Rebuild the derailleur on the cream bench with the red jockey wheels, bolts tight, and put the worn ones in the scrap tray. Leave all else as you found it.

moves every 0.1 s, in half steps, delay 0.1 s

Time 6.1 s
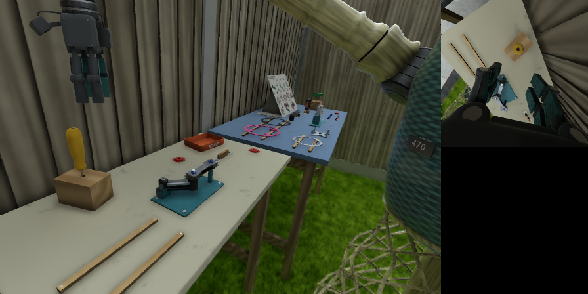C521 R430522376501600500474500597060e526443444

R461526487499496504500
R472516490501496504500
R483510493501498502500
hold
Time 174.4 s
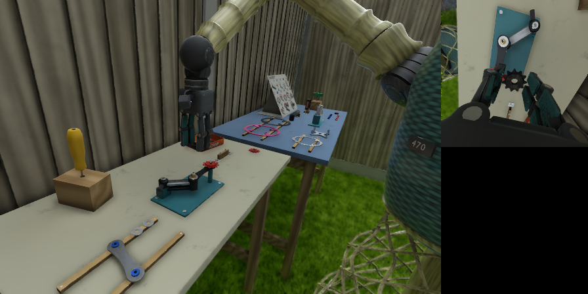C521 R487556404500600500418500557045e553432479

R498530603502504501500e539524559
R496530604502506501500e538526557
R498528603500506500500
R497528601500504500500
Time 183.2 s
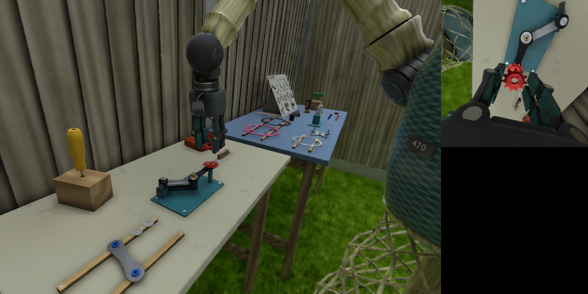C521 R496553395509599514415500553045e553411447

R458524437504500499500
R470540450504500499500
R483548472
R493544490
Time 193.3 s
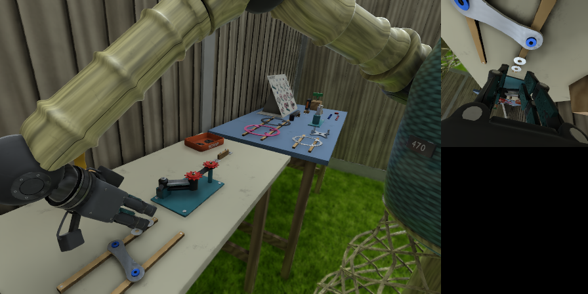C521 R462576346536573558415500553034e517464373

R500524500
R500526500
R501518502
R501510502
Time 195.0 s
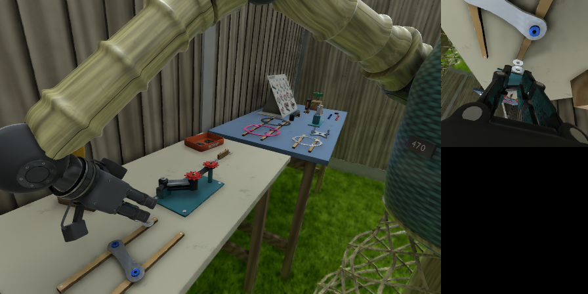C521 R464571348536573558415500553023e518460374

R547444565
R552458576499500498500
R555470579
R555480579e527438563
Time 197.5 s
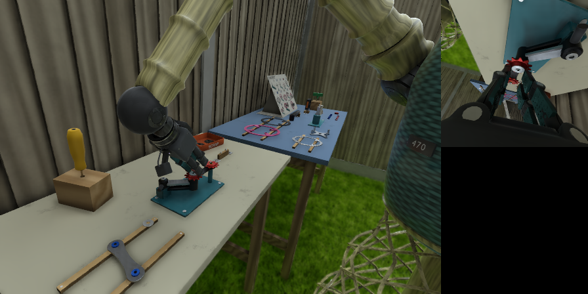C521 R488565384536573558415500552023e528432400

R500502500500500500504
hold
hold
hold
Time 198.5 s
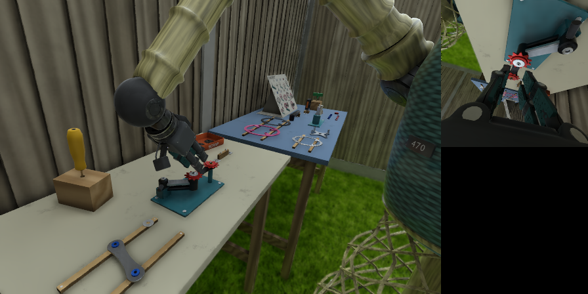C521 R487559383536573558415500552028e529430401

R442502419e480540448
R440518420e472556444
R446532424e471564444
R452544431
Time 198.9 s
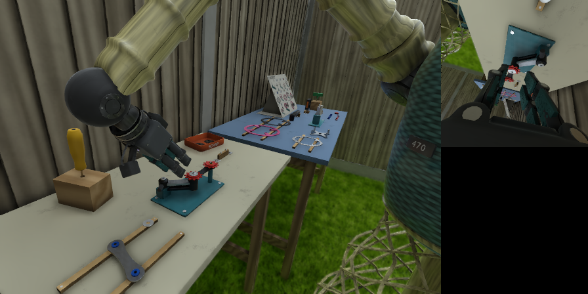C521 R476558366536573558415501553035e525438391

R460556445
R472560463
R485554479
R493548490
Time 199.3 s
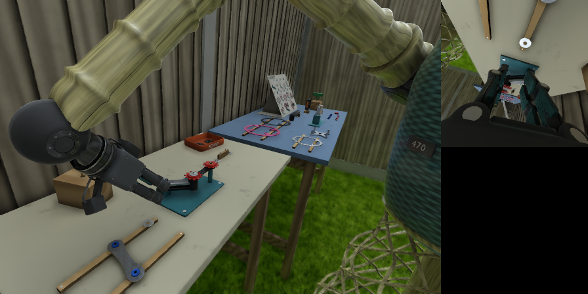C521 R467568354537573558415501553034e520453380

R496536495
R499524498
hold
hold
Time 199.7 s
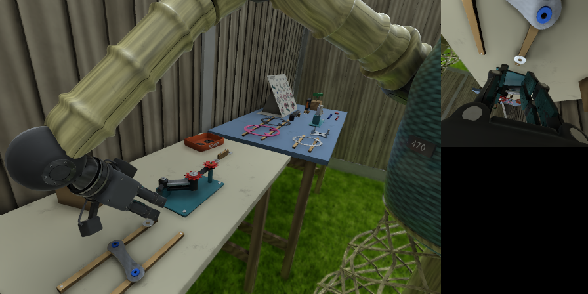C521 R466576353536573558415501553035e518459378

R500502500
hold
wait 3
R501502502
hold
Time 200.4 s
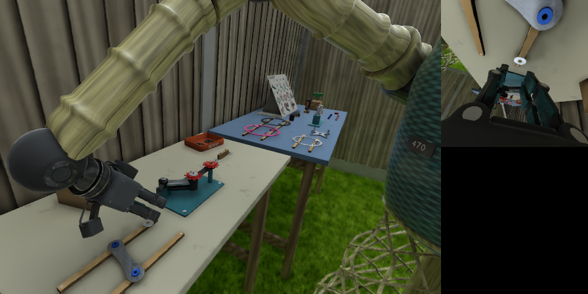C521 R466576353536573558415500552035e518459378

hold
hold
R500514500
R500524500e494514506
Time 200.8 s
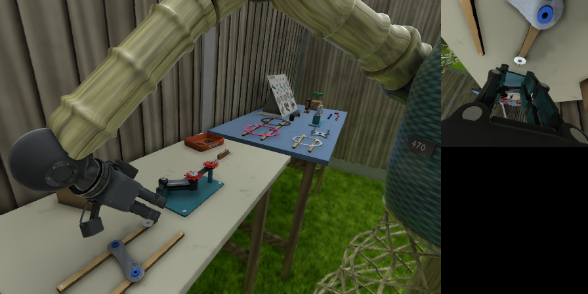C521 R466576353536573558415500552035e518459378

R500526500
R500518500
R502510499
hold
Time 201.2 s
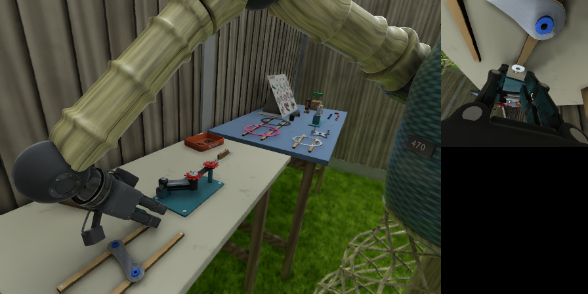C521 R466581353536573558415501552035e516462378

R500504500500500500487
hold
R500502500
hold
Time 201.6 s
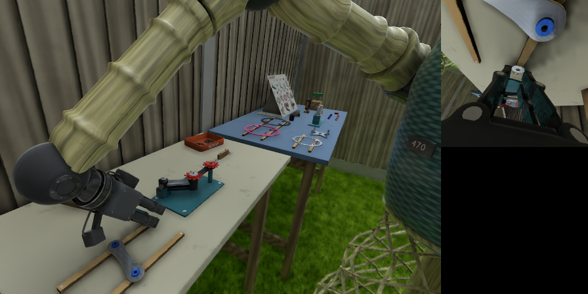C521 R466581353536573558415501552024e516462378

hold
hold
R500480500
R502456501
R509430510
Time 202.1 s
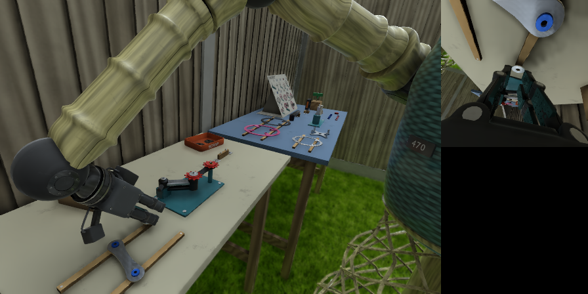C521 R466578353536573558415500552024e517461378

R517414522
R530416543e532414545
R543430560e534414559
R552454576e534422563
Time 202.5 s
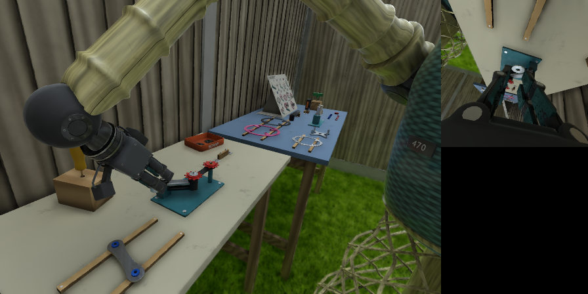C521 R471560360536573558415500552024e522445384

R557474585e532432564
R560486588e532442564
R562494588e531448562
R562498588e531454560
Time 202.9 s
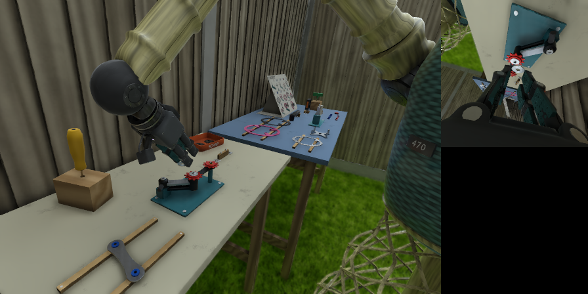C521 R484554379536573558415500552024e529430398

R559502585e530460558
R552512574e523472549
R544522564e514484538
R530530543e503498524
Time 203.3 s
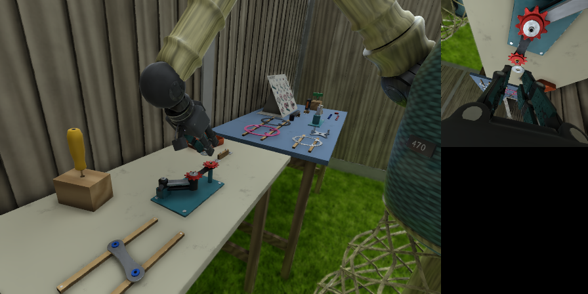C521 R496555397536573558415500552024e535422410

R518536526e493508512
R510534512500500500500
R502524501
R500512500
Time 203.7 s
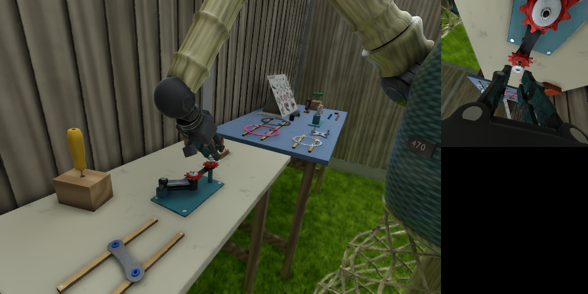C521 R500562402536573558415501553024e534423413

hold
R500502500
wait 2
R499504498
R500508500
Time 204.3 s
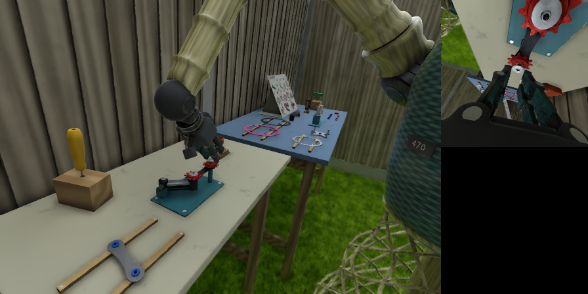C521 R500563402536573558415500552024e533424413

R500508500
R500506500
R500506500
hold
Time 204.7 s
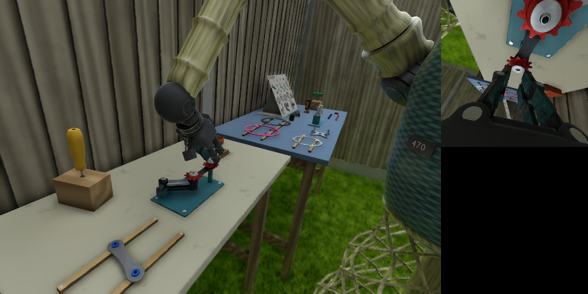C521 R500564402536573558415500552024e533425413

R499506498
hold
hold
R502502499
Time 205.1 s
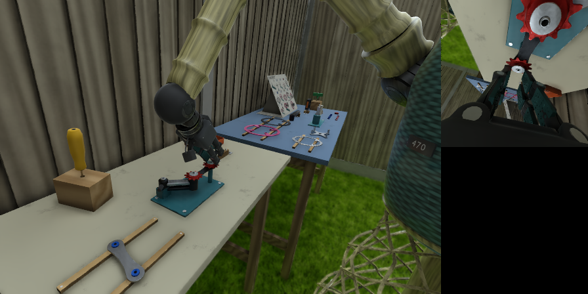C521 R499565402536573558415500552024e532425412

hold
hold
R500502500500500500504
hold
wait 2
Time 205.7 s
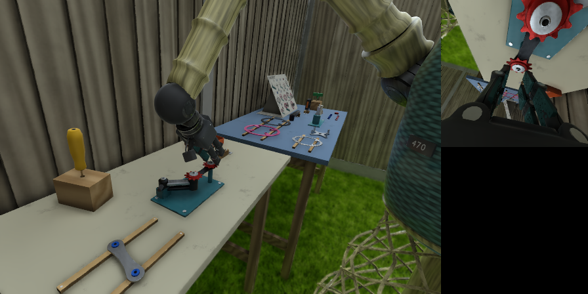C521 R499565402536573558415500552028e533425412

hold
hold
R499476498498494501500
R498452494495488504506
R493444483490480507500e542452523
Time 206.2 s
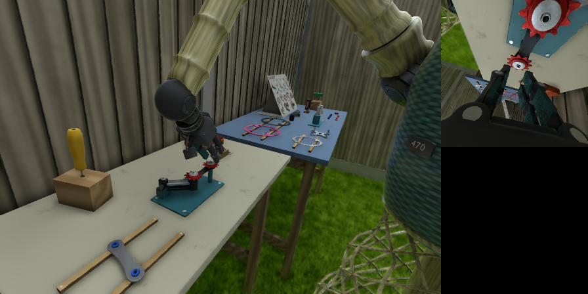C521 R499561402534574558413501550028e534424413

R487452471485470507500
R478470463483468507500
R476488455483468505500
R472502448483468505500
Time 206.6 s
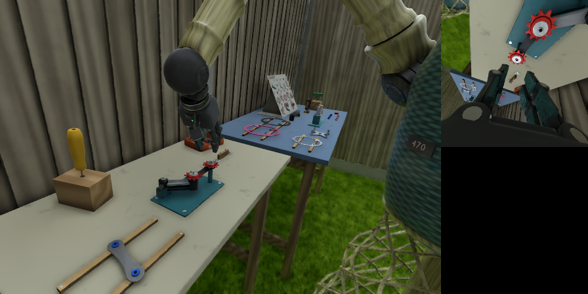C521 R496552395517582555405500530034e542415417

R467510441483468505500e497506509
R465518433482468503500
R463526427482468501500
R462530424481468499500
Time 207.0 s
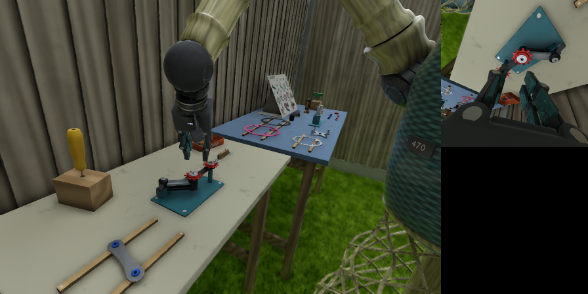C521 R489554381503589546400500505034e541416418

R462532422481468499500e470532505
R460532424481468499500
R461532426480468498500
R462532424480466496500
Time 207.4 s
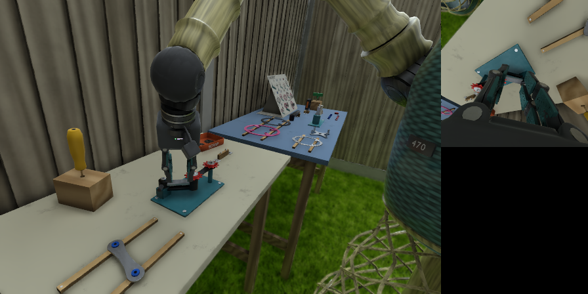C521 R480561364494594533402501481034e534423417

R462532422480466496500e465552509
R462532424482468495500e463556509
R463532427483468493500e462560507
R466530431483468493500e463562509
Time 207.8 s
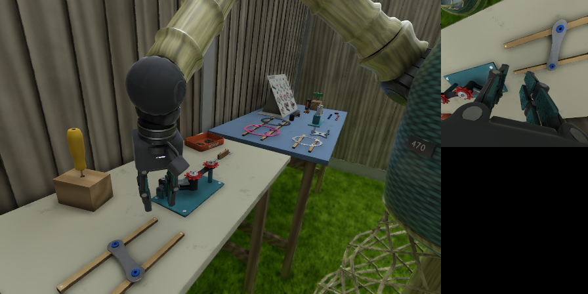C521 R472567347492598518410501456034e526435417

R468530436483468491500e466562510
R474528447483470491500e471560513
R478526456485472492500e472560513
R482526462489480493500
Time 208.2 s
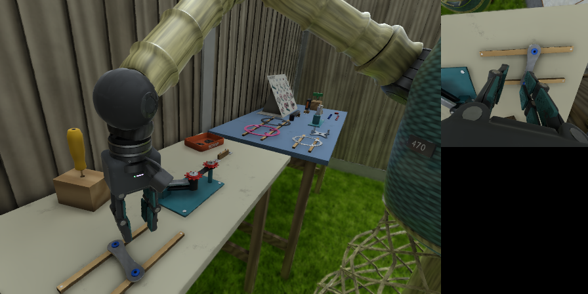C521 R466572334497600505423500436034e519448418

R483528463494488495500
R488526474498492499500
R494518487498494499500
R499510498
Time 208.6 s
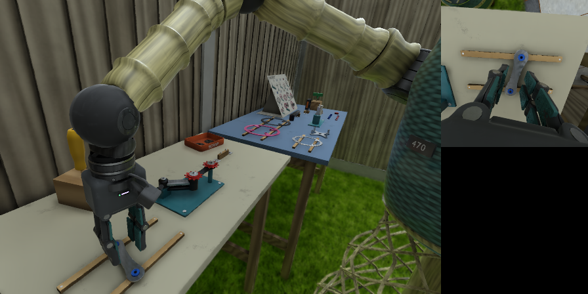C521 R462577327500600501430500429034e514458416

hold
hold
hold
hold
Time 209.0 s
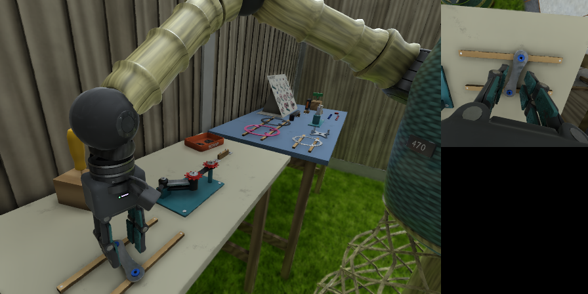C521 R462578327500600500430500429034e514459416

R500502500
hold
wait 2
R500514500
R500526500
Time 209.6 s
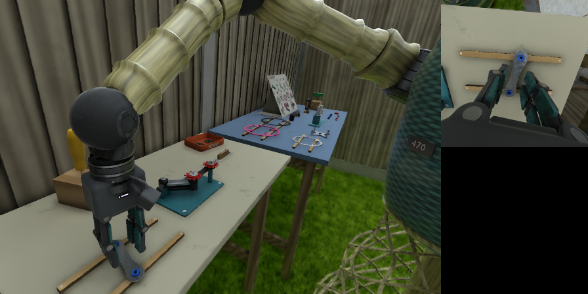C521 R462578327500600500430500429034e514459416

R499530498
R499524498
R500516500
hold
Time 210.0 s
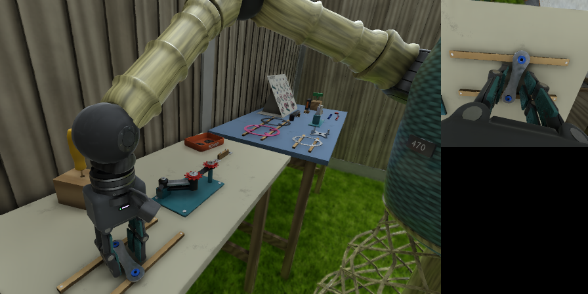C521 R462584327500600500430500429034e513462415

hold
R502502499500500500478
hold
hold
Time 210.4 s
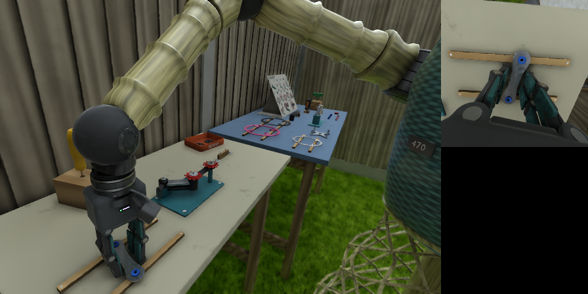C521 R462584327500600500430500429024e513462414

hold
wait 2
R500492500
R500480500
R500470500500506500500e507482510
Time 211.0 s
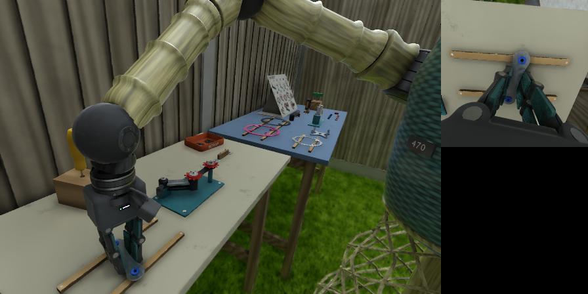C521 R462583327500600500430500429019e513462415

R502462501500514500500e510476512
R504446507500524500500
R507434515500532500500
R512436526500536500500
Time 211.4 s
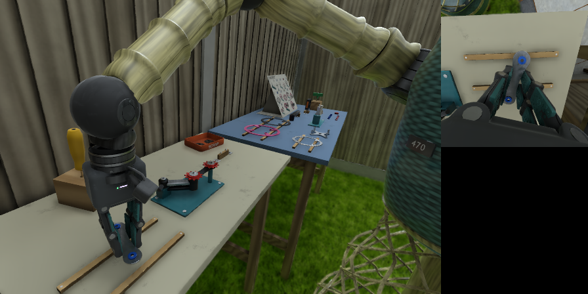C521 R463572328500600500421500439019e515456417

R517444535500536500500
R522456544499536498500e530452537
R526466553499536498500e530456543
R531476562500536500500e533454546
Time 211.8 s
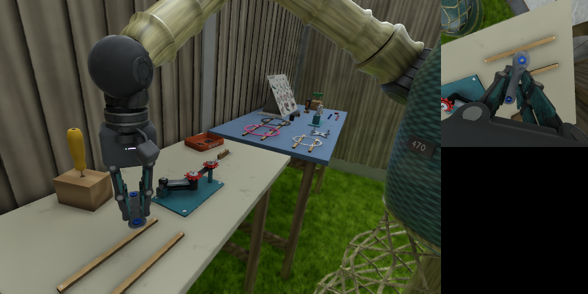C521 R467561337500600499407499464019e522443423

R534484571502538499500e535454548
R538492578501538498500e538458551
R538496583499536498500e541460552
R540496584502536499500e543462552
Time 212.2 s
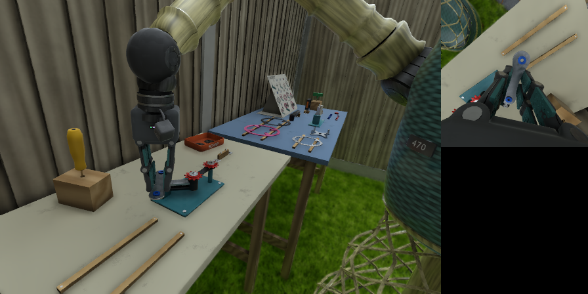C521 R475557353500600499400500492019e529433434

R541496582502536499500
R538500578502536499500
R535502575500536500500
R532504565499536498500
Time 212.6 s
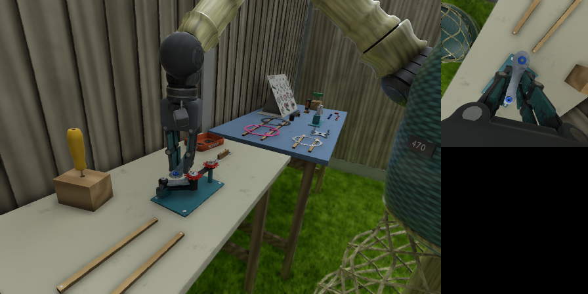C521 R483557371499600500402499520019e539425445

R528508558501536498500
R523518549502530499500e522484516
R521524542502524499500e515492514
R516530531502520499500e505496503
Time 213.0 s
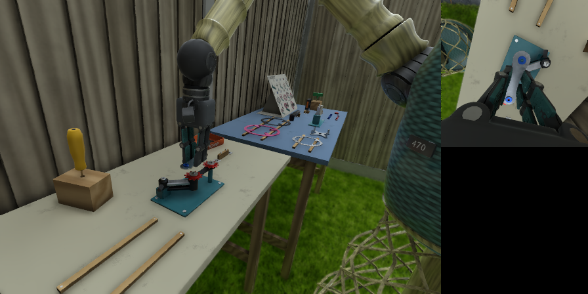C521 R489559384500600500410500544019e546420451

R509530516500516500500
R502526506
R500520500500504500500
hold
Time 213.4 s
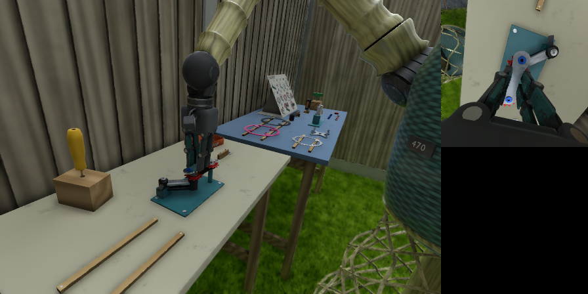C521 R490565387500600500415500552019e545421450

hold
hold
hold
R507504508
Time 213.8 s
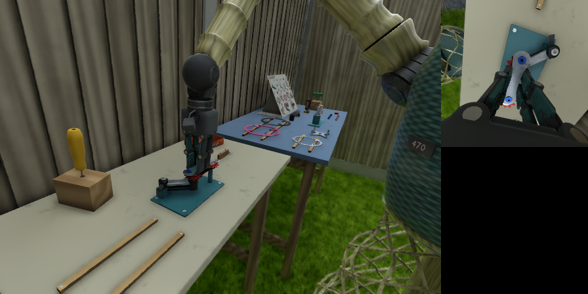C521 R490565387500600500415500553019e545421450

R512506517
R514506519
R513506515
R507508508
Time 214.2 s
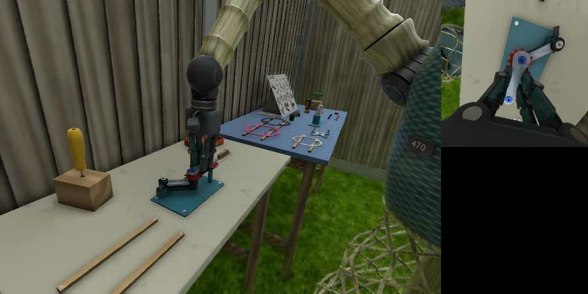C521 R493566391500600500415500553019e546421451

R501508504
R501508502
R500508500
hold
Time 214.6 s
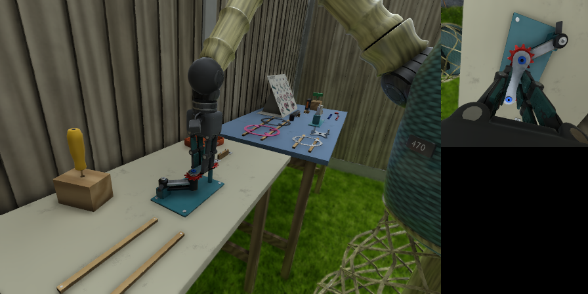C521 R493567392500600500415500553019e546421452

R499506498
hold
hold
hold
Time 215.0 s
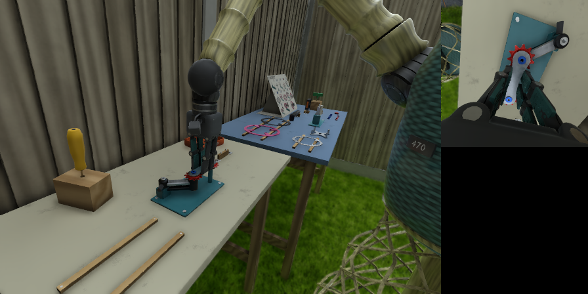C521 R493568391500600500415500553019e545421451

hold
R502502499500500500513
hold
R500502500
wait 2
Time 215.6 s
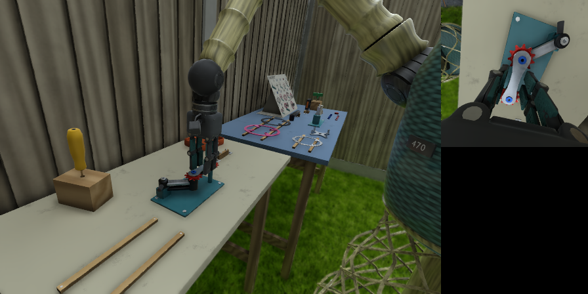C521 R493568391500600500415500553032e545421451

hold
R500476500500498500500
R502450506500494500484e534480529
R510440526500484500500e548482556
R516450554500474500500e557492577
